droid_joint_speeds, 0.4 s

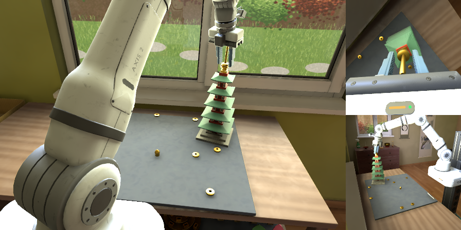R joints 24 35 73 -4 59 16, 674 -283 345, 18 -15 -97, -61 -79 0, 37. Torso joints 486. Base. Camera -159 -167 600, 86 7 -51, 10 -99 2

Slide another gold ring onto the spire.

[0.00, -0.03, -0.09, 0.01, 0.11, -0.01, 0.66, 0.000, 0.000, 0.000, 0.000]
